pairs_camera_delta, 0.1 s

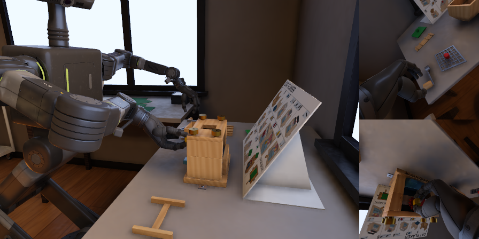R 16 60 754, 97 4 -25, 12 80 59, 16, tips 15 32 124, 25 62 125, 6 63 125, -10 43 56, -22 42 51. L 56 -50 1297, 2 96 28, -91 -10 41, 36, tips 15 -21 124, 24 -72 126, 6 -72 125, -10 -41 66, -21 -39 60. Base. Camera 377, -2 -96 -28

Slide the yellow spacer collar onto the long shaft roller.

R: position x=+4 y=+0 z=-1 rotation rx=+0.0 ry=+0.0 rz=+0.1 grip=-15 thumb thumb_x=+2 thumb_y=+18 thumb_z=-6 index index_x=-3 index_y=-9 index_z=-3 middle middle_x=+0 middle_y=-7 middle_z=-2 ring ring_x=+0 ring_y=+0 ring_z=+0 little little_x=+0 little_y=+0 little_z=+0 | L: position x=+0 y=+0 z=+0 grip=+1 thumb thumb_x=+0 thumb_y=+0 thumb_z=+0 index index_x=+0 index_y=+0 index_z=+0 middle middle_x=+0 middle_y=+0 middle_z=+0 ring ring_x=+0 ring_y=+0 ring_z=+0 little little_x=+0 little_y=+1 little_z=+0 | base forward=+0 left=+0 turn_left=+0.0
